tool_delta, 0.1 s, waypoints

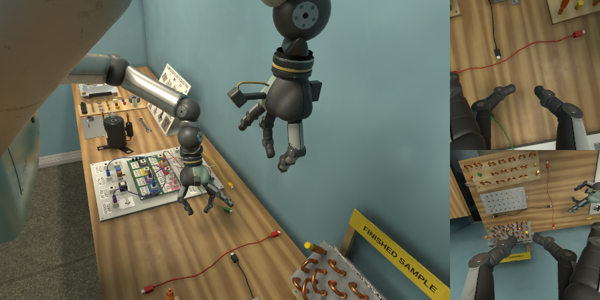R 106 284 444, 0 100 0, -36 0 93, 27, tips 0 -23 145, 23 103 129, 0 21 147, -23 103 129. L -53 669 712, 13 93 -36, -99 8 -15, 31, tips 0 25 145, 23 -103 129, 0 -24 146, -23 -102 130. Base. Camera 807, 3 53 85, 100 -5 0

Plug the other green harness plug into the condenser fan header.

R500500500500500500501t500500500i500500500m500500500r500500500 L465481496511512475499t500500500m500500500r500498499 B500500500
